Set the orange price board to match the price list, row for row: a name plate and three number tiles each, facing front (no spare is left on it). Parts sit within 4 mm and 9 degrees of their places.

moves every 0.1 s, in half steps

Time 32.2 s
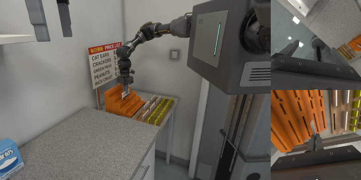C522 R476614518500600499589500454005e521510542 L456505341500600500497500600110e516434316

R417448552
R417452552
R417458552
R424466548
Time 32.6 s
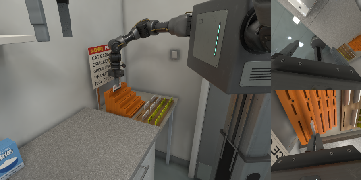C522 R461606527500600499589500454005e514505536 L456505341500600500497500600110e516434316

R435476541
R452494530
R469514520
R485526511
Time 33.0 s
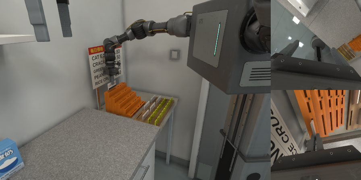C522 R451605535500600499589500454005e506506529 L456505340500600500497500600110e516434316

R496526504
R499518501
hold
hold
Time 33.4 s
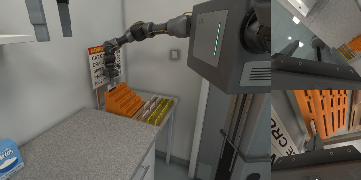C522 R450608535500600499589500454005e505509527 L456505341500600500497500600110e516434316

R501498499
hold
hold
R500504500
R500510500
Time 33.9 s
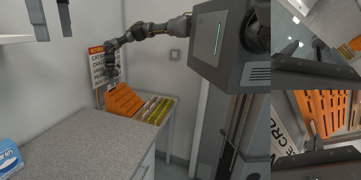C522 R450608535500600500589500454005e505509527 L456505341500600500497500600110e516434316

R500516500
R500516500
R501516499
R501514499
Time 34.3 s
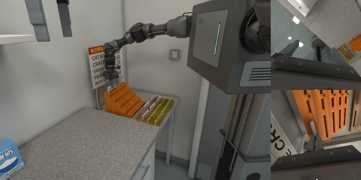C522 R450612535500600499589500454005e504511526 L456505341500600500497500600110e516434316

hold
R500502500
hold
hold
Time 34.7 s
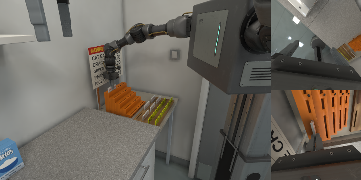C522 R450612535500600500589500454005e504512526 L456505340500600500497500600110e516434316

R500502500500500500519
hold
hold
hold
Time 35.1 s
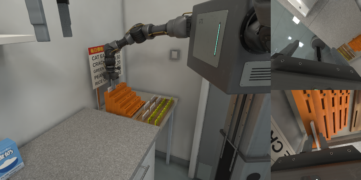C522 R450613535500600500589500454024e504512526 L456505341500600500497500600110e516434316

R500496500
R500482500
R503466500
R503454500
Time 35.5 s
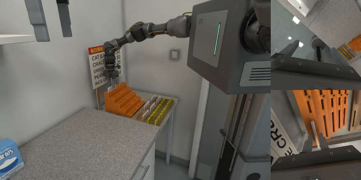C522 R451608535500600500589500454024e505510527 L456505341500600500497500600110e516434316

R509454498
R533466492
R563488486
R590510483
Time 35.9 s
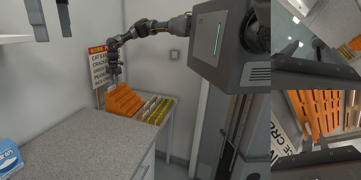C522 R459603533500600500589500454024e511504534 L456506340500600500497500600110e516434316

R604524480
R610534478
R609538476e566506545
R607540475
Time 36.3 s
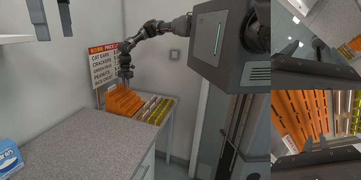C522 R478609528499600500589501454024e526506545 L456505341500600500497500600110e516434316

R607542475
R606544476
R606546476
R604546478
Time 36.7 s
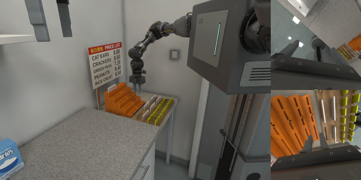C522 R502619522499600500589500454024e538509551 L456505341500600500497500600110e516434316

R607548478
R601550478
R600552476
R597554479e534532507
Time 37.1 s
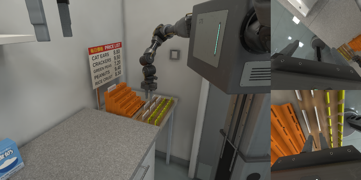C522 R523630517500600500589500454024e546514554 L456505341500600500497500600110e516434316

R593556480e532536506
R576552485
R554550488
R527552494
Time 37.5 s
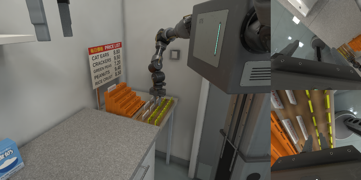C522 R536639514500600500589500454024e549521554 L456505341500600500497500600110e516434316

R510556496
R500546497
R499530499
R500514500
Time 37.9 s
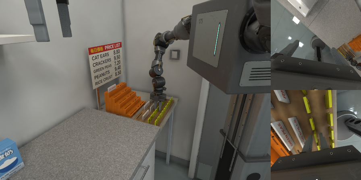C522 R537649514500600500589500454024e546528551 L456505341500600500497500600110e516434316

hold
hold
hold
R500500500500500500476
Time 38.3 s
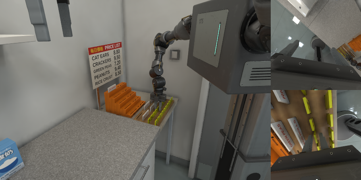C522 R538649514500600500589500454024e546528551 L456505341500600500497500600110e516434316

hold
R500500500
hold
R500496500
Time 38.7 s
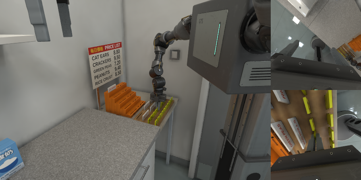C522 R537649514500600500589500454005e546528551 L456505341500600500497500600110e516434316

R500484500
R499466501
R493446504
R484430506
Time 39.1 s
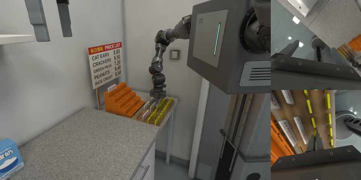C522 R536641514500600500589500454005e549524553 L456505341500600500497500600110e516434316

R461424517
R438426530
R422432539
R416438542
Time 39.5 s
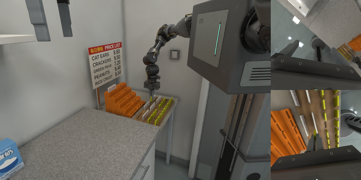C522 R526628520499600499589500454005e553515556 L456505340500600500497500600110e516434316

R415444543
R412446543
R412450543
R410452544
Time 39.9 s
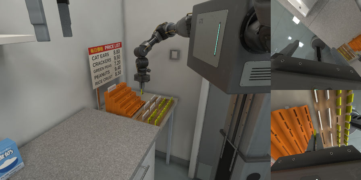C522 R506616530500600499589500454005e550511555 L456505341500600500497500600110e516434316

R409456546
R407458544
R407460544e443486479
R406460545
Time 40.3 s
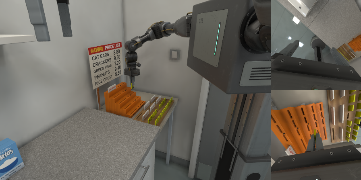C522 R488607540500600499589500454005e541509553 L456505341500600500497500600110e516434316

R406462545
R406466545
R407472544
R418480540
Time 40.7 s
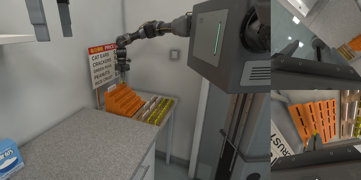C522 R469601550500600499589500454005e526507545 L456505341500600500497500600110e516434316

R433492534
R452504525
R475526514
R491540505
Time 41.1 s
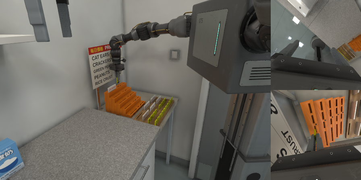C522 R460603554500600499589500454005e515509537 L456505340500600500497500600110e515434316

R500540503
R501528501
hold
hold
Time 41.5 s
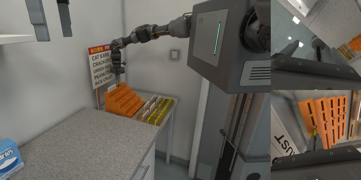C522 R460608554500600500589500454005e513513535 L456505341500600500497500600110e516434316

hold
R501500499
hold
R500504500
R499508499
R499512499
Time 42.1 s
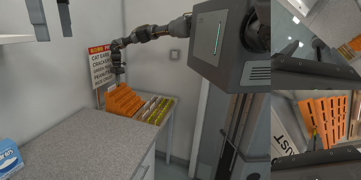C522 R460609554500600500589500454005e513514535 L456505341500600500497500600110e515434316

R500516500
R500516500
R500516497
R499512499
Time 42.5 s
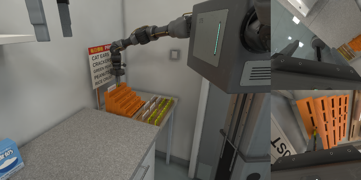C522 R460612554500600500589500454005e512516534 L456505341500600500497500600110e515434316

hold
hold
R501500499500500500519
hold
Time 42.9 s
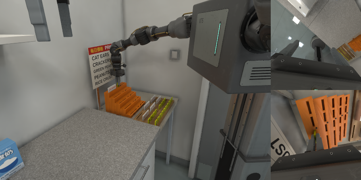C522 R460613554500600500589500454005e512516533 L456505341500600500497500600110e515434316

hold
hold
R500500500
hold
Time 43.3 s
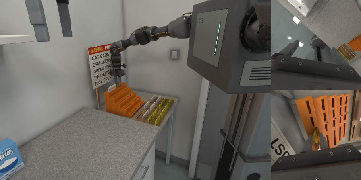C522 R460613554500600500589500454024e512516533 L456505341500600500497500600110e515434316

R500496500
R500482500
R500466500
R503454500
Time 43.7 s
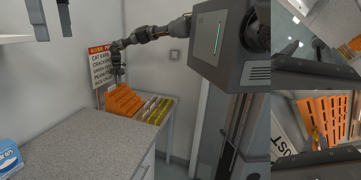C522 R460610554500600500589500454024e513514534 L456505341500600500497500600110e516434316

R509452498
R533468492
R563490486
R590510483
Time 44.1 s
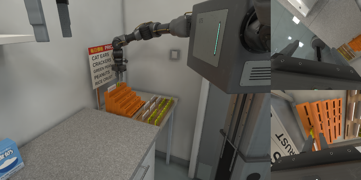C522 R466603552500600500589500454024e521509542 L456506340500600500497500600110e515434316

R606524479
R610532478
R610538475
R606540473
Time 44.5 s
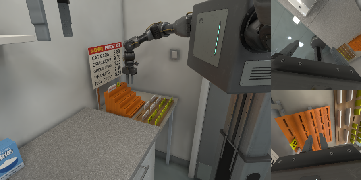C522 R488609548500600500589500454024e541510552 L456505341500600500497500600110e515434316

R607542475
R606544476
R604546478
R606548479
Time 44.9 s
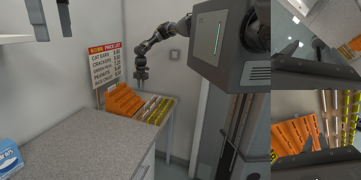C522 R509618542500600500589500454024e555510557 L456505340500600500497500600110e515434316

R604548478
R601550478
R603552476
R599554477
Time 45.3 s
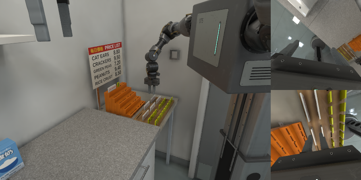C522 R530629537500600500589500454024e563510558 L456505341500600500497500600110e515434316

R593556480
R574554483
R553550490
R527552494
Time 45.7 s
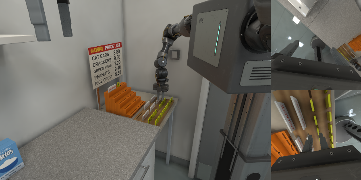C522 R545638533500600500589500454024e563514558 L456505341500600500497500600110e515434316

R511554498
R501546499
R499532499
hold
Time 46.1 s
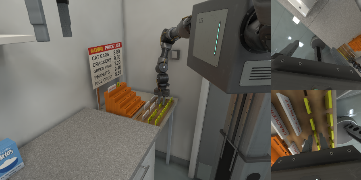C522 R547649533500600500589500454024e559521556 L456505341500600500497500600110e515434316

R500504500
hold
hold
R500500500501500501476
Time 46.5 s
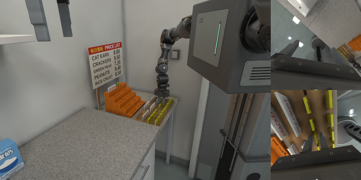C522 R547650533500600500589500454024e558522556 L456505341500600500497500600110e515434316

hold
hold
hold
hold
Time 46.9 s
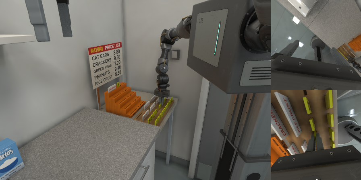C522 R547650533499600500589501454005e559522556 L456505341500600500497500600110e515434316

hold
R500496500
R500482500
R497466500
